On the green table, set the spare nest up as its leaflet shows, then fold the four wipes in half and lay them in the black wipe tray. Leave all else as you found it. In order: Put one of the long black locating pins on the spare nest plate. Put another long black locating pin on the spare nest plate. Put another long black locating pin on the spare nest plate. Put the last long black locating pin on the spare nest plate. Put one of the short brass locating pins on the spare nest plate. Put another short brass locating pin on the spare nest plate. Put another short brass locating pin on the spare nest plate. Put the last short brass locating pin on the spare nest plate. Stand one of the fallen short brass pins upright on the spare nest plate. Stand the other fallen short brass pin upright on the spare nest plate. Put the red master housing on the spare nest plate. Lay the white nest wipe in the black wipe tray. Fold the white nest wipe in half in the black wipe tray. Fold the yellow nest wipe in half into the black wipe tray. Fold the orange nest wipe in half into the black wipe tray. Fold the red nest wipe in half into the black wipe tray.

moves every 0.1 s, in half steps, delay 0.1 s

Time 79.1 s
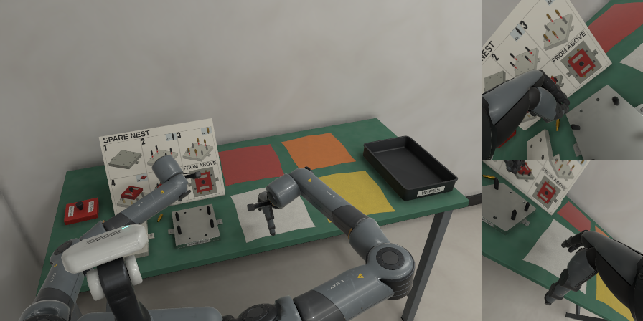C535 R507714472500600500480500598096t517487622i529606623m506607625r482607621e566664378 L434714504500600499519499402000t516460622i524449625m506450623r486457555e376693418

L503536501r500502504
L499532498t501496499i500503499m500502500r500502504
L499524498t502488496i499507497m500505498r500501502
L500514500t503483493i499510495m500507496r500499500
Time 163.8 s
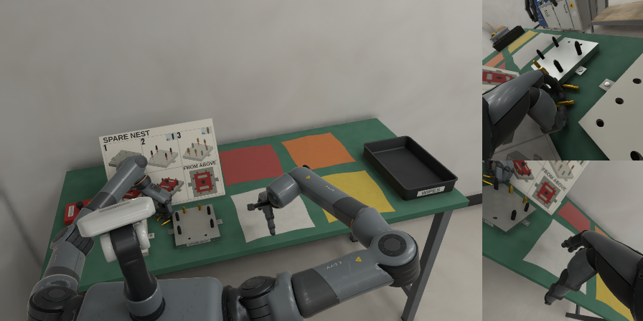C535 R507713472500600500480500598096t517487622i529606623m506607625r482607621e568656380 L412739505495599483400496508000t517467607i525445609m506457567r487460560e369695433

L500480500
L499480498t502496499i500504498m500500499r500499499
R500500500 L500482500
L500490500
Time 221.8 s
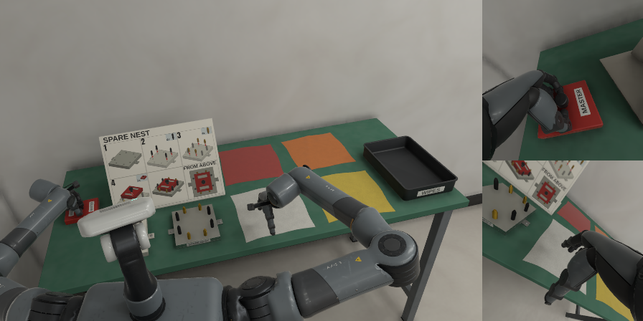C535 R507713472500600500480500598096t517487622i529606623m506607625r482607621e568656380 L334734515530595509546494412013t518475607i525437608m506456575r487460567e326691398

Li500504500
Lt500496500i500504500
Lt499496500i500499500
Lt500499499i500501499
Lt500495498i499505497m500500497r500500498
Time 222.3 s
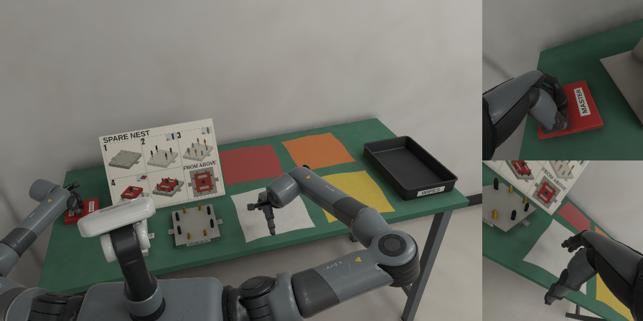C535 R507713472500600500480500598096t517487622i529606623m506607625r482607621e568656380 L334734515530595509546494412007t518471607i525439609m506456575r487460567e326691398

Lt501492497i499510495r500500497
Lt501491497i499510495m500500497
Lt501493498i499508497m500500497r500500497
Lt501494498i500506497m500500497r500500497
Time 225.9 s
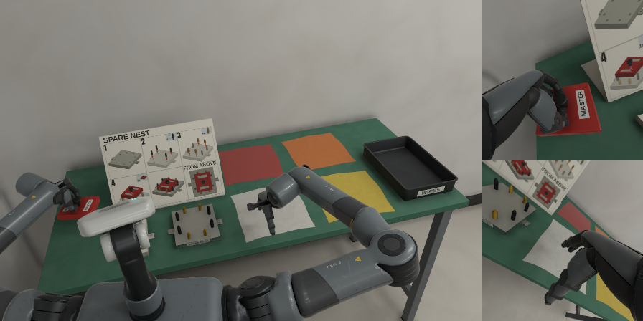C535 R507714472500600500480500598096t517487622i529606623m506607625r482607621e568656380 L344716499529596504526496404003t516468607i525442609m506455563r486457556e319677384

L552486463503526501500
L555486461503526501500
L557488461500526500500
L558488462500526500500
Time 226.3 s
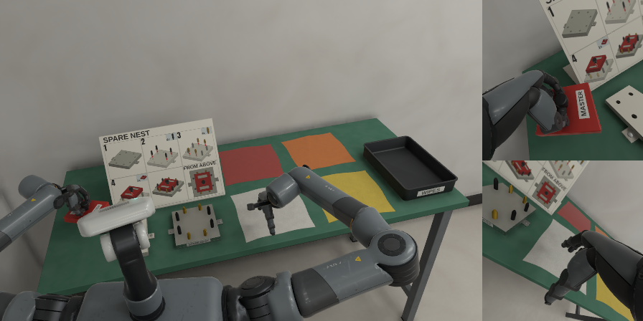C535 R507714472500600500480500598096t517487622i529606623m506607625r482607621e568656380 L354714492529596501510498400003t516468607i525442609m506455563r486457556e318674380

L558488467500526500500
L558490469500526500500
L562490476500526500500
L565494484500528500500
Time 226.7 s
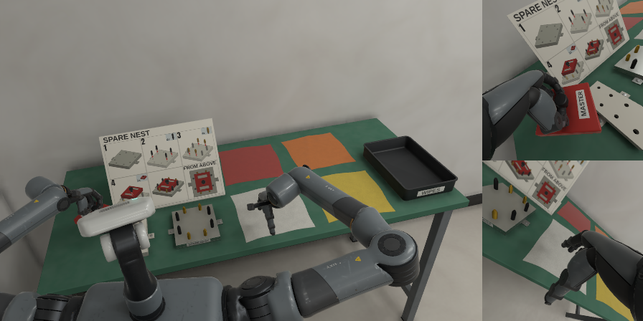C535 R507714472500600500480500598096t517487622i529606623m506607625r482607621e568656380 L367713484528596495490498401003t516468607i525442609m506455563r486457556e318671377

L569496493499528498500
L570498496499526498500
L570498496500526500500
L569498495500526500500
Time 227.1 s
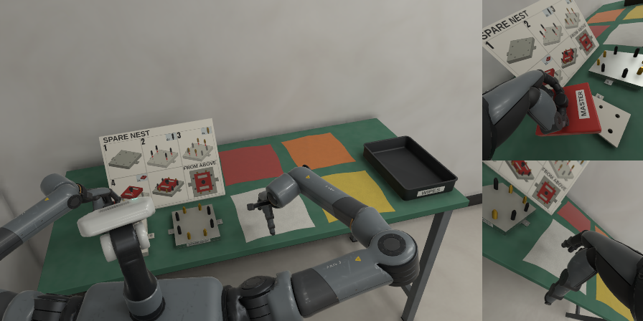C535 R507714472500600500480500598096t517487622i529606623m506607625r482607621e568656380 L384712482526596489467498406003t516468607i525442609m506455563r486457556e320678386

L570496496499526498500e513522542
L570496496499526498500
L570498496500526500500
L570500496500526500500
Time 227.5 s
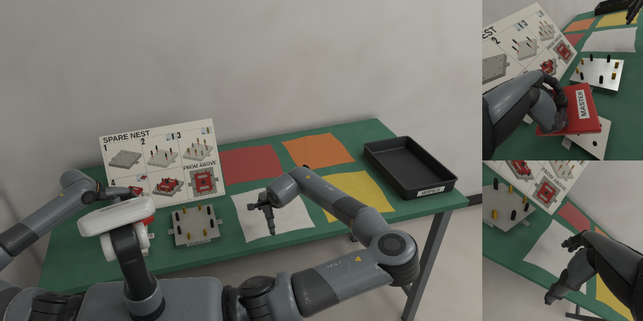C535 R507713472500600500480500598096t517487622i529606623m506607625r482607621e568656380 L397712481524596484451498413003t516468607i525442609m506455563r486457556e322682393

L569498499502524499500
L570498501502524499500
L568500506500524500500
L568504512499522498500
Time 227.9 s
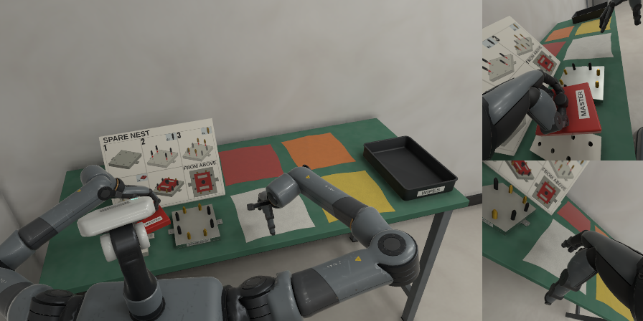C535 R507714472500600500480500598096t517487622i529606623m506607625r482607621e568656380 L412712480520596481435498424003t516468607i525442609m506455563r486457556e328688404

L566506518499520498500
L563506521500518500500
L557506522502518499500
L552506519502516499500
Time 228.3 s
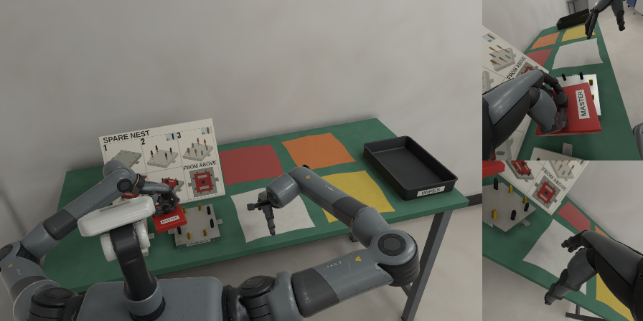C535 R507714472500600500480500598096t517487622i529606623m506607625r482607621e568656380 L427714484517596477424498435003t516468607i525442609m506455563r486457556e339691416

L549504518500514500500
L544502516500512500500
L539504514502510499500
L534504514502510499500
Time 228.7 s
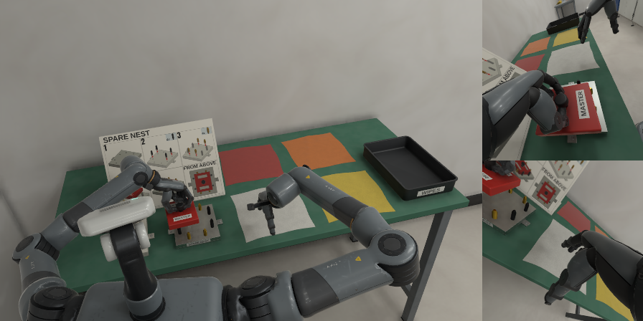C535 R507714472500600500480500598096t517487622i529606623m506607625r482607621e568656380 L437716488515596475418498443003t516468607i525442609m506455563r486457556e348692424

L529502512500508500500
L525500509500506500500t504490496i499512492
L520500507500506500500
L515500505500506500500
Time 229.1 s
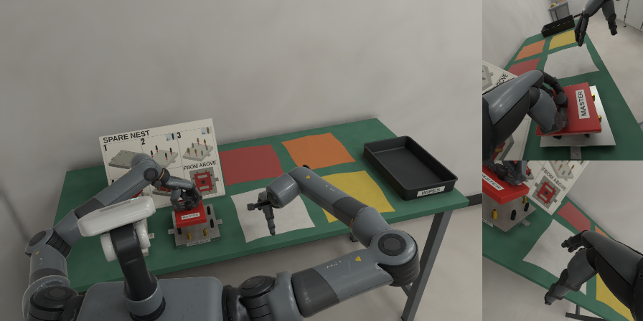C535 R507714472500600500480500598096t517487622i529606623m506607625r482607621e568656380 L444717491513596474414498449003t516468607i525442609m506455563r486457556e356692429

L510498504
L508498503502502499500
hold
hold
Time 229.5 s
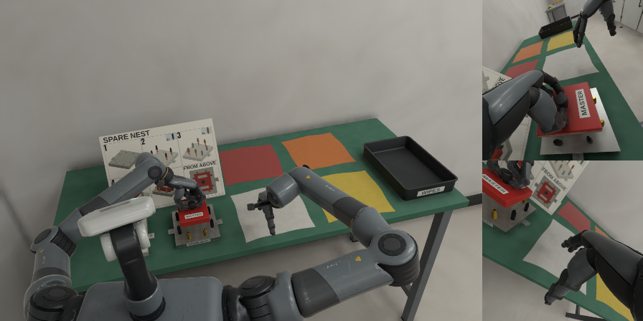C535 R507714472500600500480500598096t517487622i529606623m506607625r482607621e568656380 L445717491513596475413499450003t517468607i525442609m506455563r486457556e358692430

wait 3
L499500498
L499502498
L500504500
L500506500
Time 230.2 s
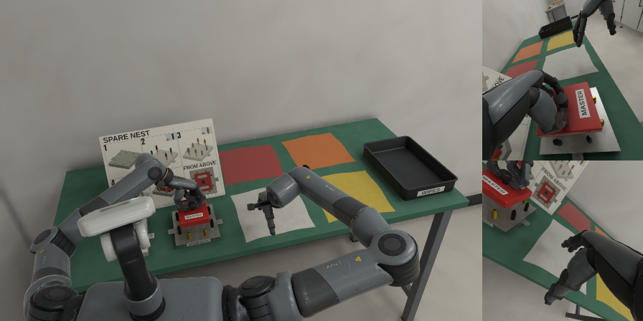C535 R507714472500600500480500598096t517487622i529606623m506607625r482607621e568656380 L445717491513596475413499450003t517468607i525442609m506455563r486457556e358693429

L500508500
L499508498
L497508499
L498510501
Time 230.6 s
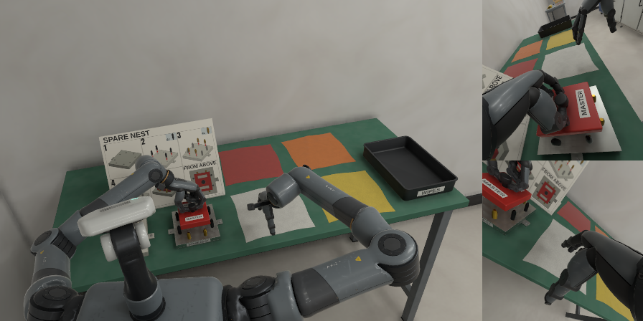C535 R507714472500600500480500598096t517487622i529606623m506607625r482607621e568656380 L445720491513596475413499450003t517468607i525442609m506455563r486457556e358694429

L500512500
L500510500
L499510498e497500499
L499510498e497500499
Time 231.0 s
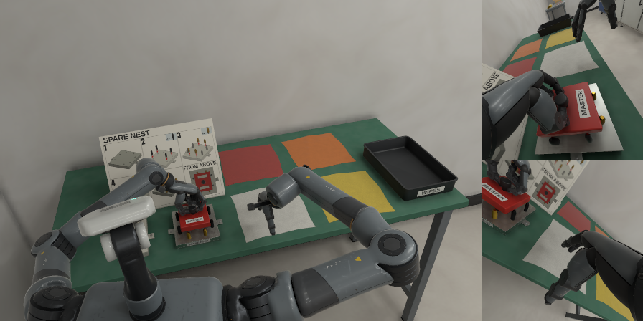C535 R507714472500600500480500598096t517487622i529606623m506607625r482607621e568656380 L445723492513596475413499450003t517468607i525442609m506455563r486457556e358695429

L500510500
L500510500
L500508500
L499506498
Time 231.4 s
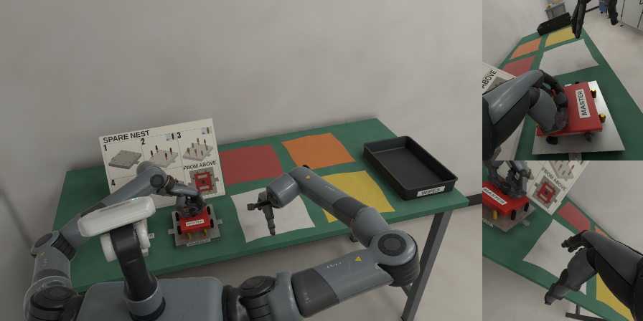C535 R507714472500600500480500598096t517487622i529606623m506607625r482607621e568656380 L445725491513596475413499450003t517468607i525442609m506455563r486457556e357696428

L499504498
L500502500
L500500500
hold
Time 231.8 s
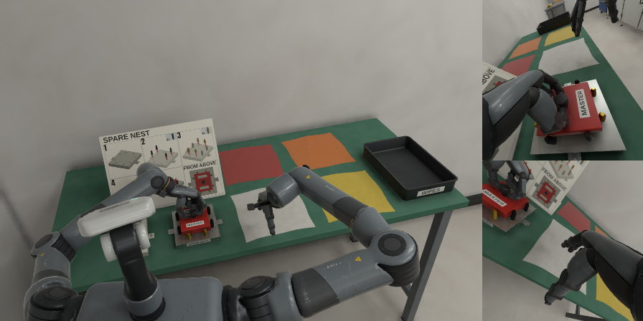C535 R507714472500600500480500598096t517487622i529606623m506607625r482607621e568656380 L445727491513596475413499450003t517468607i525442609m506455563r486457556e357696428

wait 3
L500502500
L500506500
L499508498
L499506498
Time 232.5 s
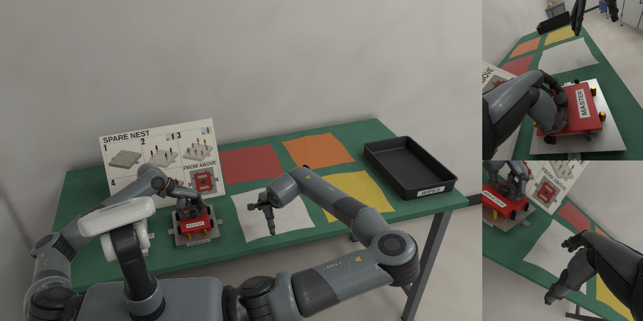C535 R507714472500600500480500598096t517487622i529606623m506607625r482607621e568656380 L445728491513596475413499450003t517468607i525442609m506455563r486457556e357697428

L500506500
hold
L500502500
hold
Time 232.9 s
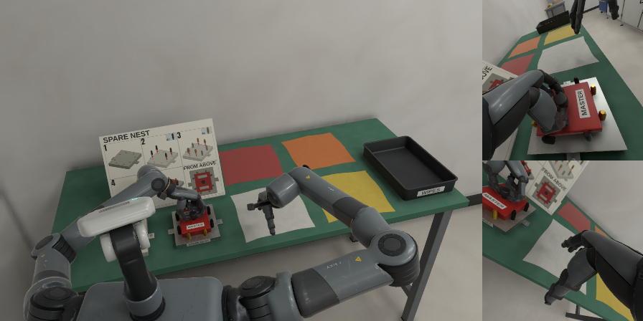C535 R507714472500600500480500598096t517487622i529606623m506607625r482607621e568656380 L445729491513596475413499450004t517469607i525443609m506455563r486457556e357697428

hold
Lt502495498i500507496
Lt500500501i500501500
Lt500501500i500499500
Lt500502500i500498500
Lt500503500i500498500
Lt500503500i500497500
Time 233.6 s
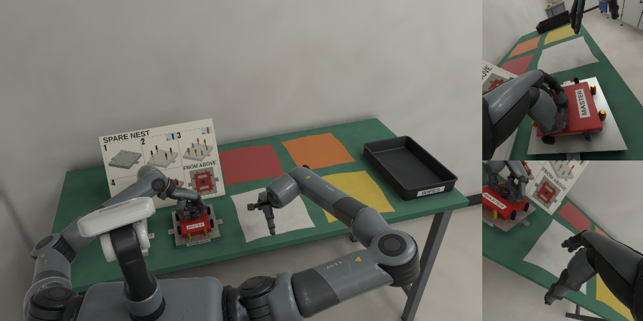C535 R507714472500600500480500598096t517487622i529606623m506607625r482607621e568656380 L445729491513596475413499450006t517470606i525441609m506455563r486457556e357697428

Lt500510502i501489500m500501504r500501504
Lt501516501i502481499m500502507r500502506
Lt501517501i502483499m500502507r500503507
Lt501514500i501493500m500500506r500501506
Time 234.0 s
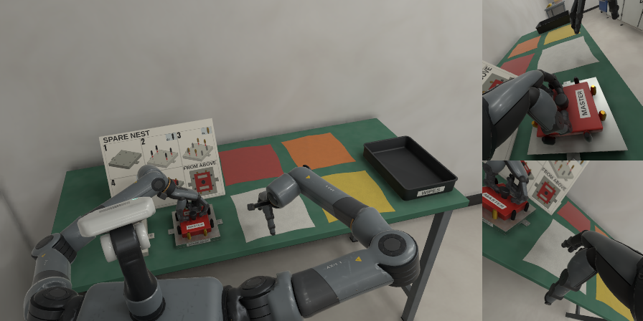C535 R507713472500600500480500598096t517487622i529606623m506607625r482607621e568656380 L445729491513596475413499450023t517481607i526427609m506457568r487459561e358697428

Li500501501m500499505r500500504
hold
Li500502500m500500502r500500501
Lt499502498r500500501
Lt499501498
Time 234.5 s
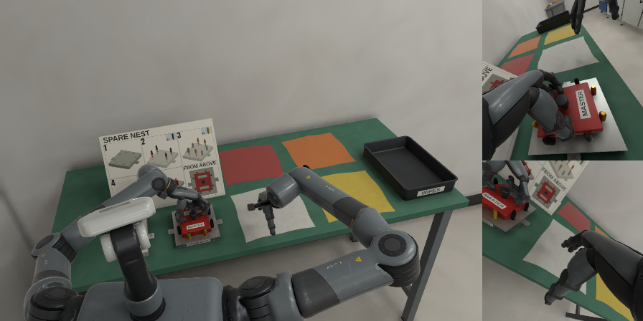C535 R507714472500600500480500598096t517487622i529606623m506607625r482607621e568656380 L445728492513596475413499450032t518489609i527425609m506456575r487460566e358697428

L498502501t499500498
L499498503
L500492504500500500500t498500498
L500484504t499498498
L499478503t500496499
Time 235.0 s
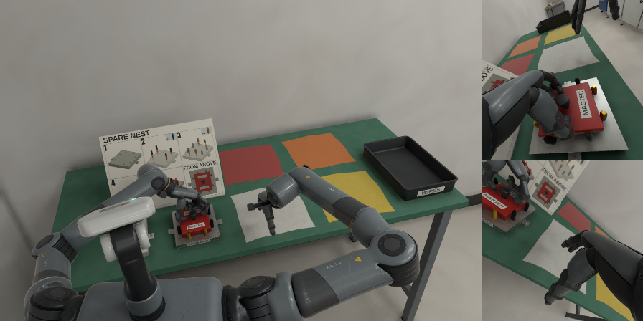C535 R507714472500600500480500598096t517487622i529606623m506607625r482607621e568656380 L445728492513596475413498450030t517487608i527425609m506456575r487460567e358697428

L498476501
L500476500t500498500
L500478500
L500480500
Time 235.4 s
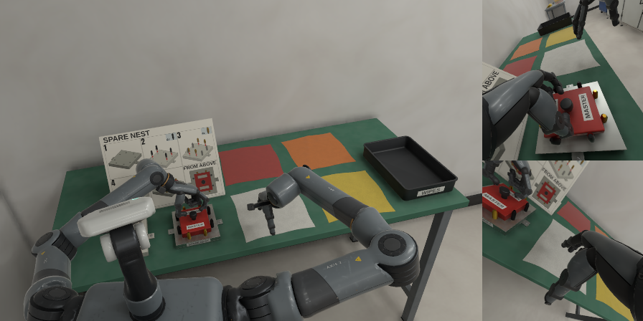C535 R507713472500600500480500598096t517487622i529606623m506607625r482607621e568656380 L445723492513596475413498450026t517483607i527425609m506456575r487460567e358695429

L500482500
L500484500
L498490501
hold
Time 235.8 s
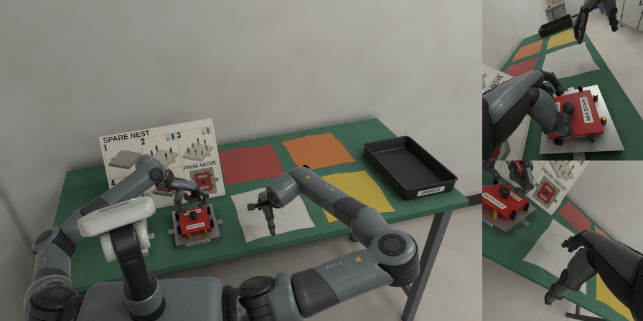C535 R507713472500600500480500598096t517487622i529606623m506607625r482607621e568656380 L445719492513596475413498450026t517483608i527425609m506456575r487460567e358693430

L500498500
hold
hold
R497498499 L499496498
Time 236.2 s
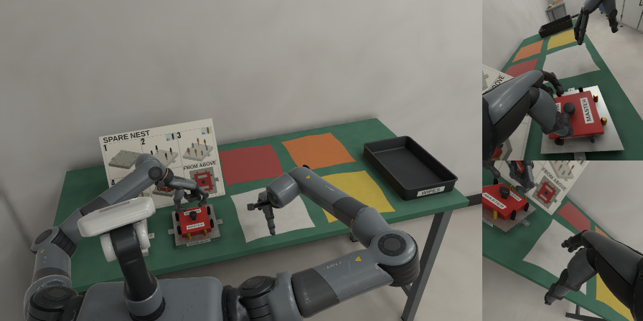C535 R507714472500600500480500598096t517487622i529606623m506607625r482607621e568656380 L445718493513596475413498450026t517483608i527425609m506456575r487460567e358693430

R493496499500502500500 L497490499
R487494499 L494482496
R481492501500504500500 L491474493
R475488502500504500500 L488466492
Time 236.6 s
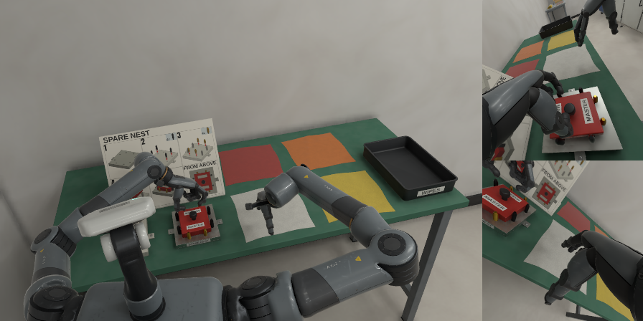C535 R506713472500600500481500598096t517487622i529606623m506607625r482607621e568656381 L444716492513596475413498450026t517483608i527425609m506456575r487460567e358692430

R468486501500504500500 L485458491500498500500e486478497
R461484499500506500500 L477458488501494502500e474476489
R456480499500508500500 L468462485502488504500
R450478499500508500500 L456470484502482506500
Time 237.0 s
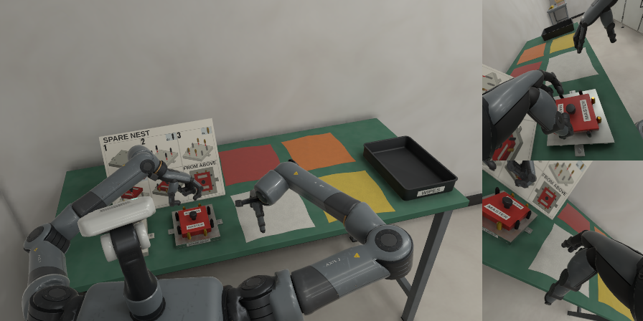C535 R498710472500600500486500599096t517487622i529606623m506607625r482607621e567659389 L440707490513596476415498447026t517483608i527425609m506456575r487460567e352687428

R448478500502508499500 L448476481505476507500
R446478501502510499500 L446478479505474507500
R446476501500510500500 L444480480505472507500
R448476500500508500500 L445482482505472507500
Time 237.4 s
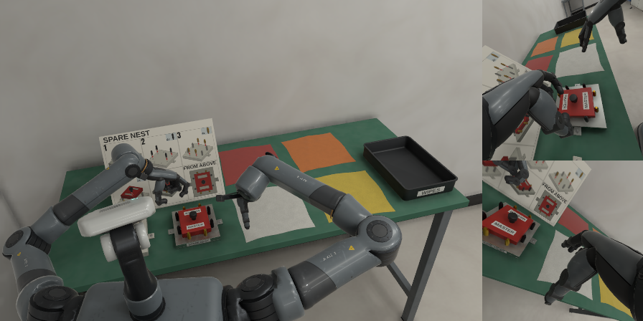C535 R488705472500600500492500600096t517487622i529606623m506607625r482607621e565661397 L430702486512597481424497435026t517483608i527425609m506456575r487460567e344685422

R448478500500508500500 L445482482505474507500
R448478500500510500500 L447480481506474508500
R445478499500510500500 L446480479506472508500
R445478499500508500500 L446480479503472507500
